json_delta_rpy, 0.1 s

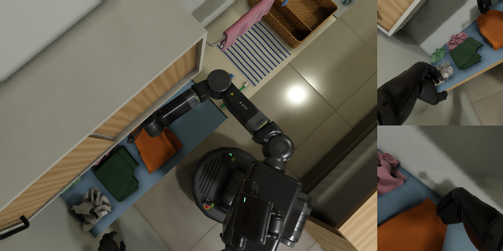R 638 -133 64, 12 -4 -99, 93 -34 13, 0, tips 15 48 121, 19 59 126, 4 55 125, -13 51 122, -28 52 109. L 448 360 153, 13 -5 -99, -93 34 -14, 30, tips 15 -25 124, 21 -69 125, 4 -69 125, -12 -70 122, -27 -72 109. Base. Camera 339 -58 1179, 5 -11 -99, -90 -43 0

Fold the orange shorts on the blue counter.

{"right": {"position": {"x": -1.4, "y": 0.1, "z": 3.7}, "rotation": {"roll": -0.5, "pitch": -1.4, "yaw": 0.4}}}
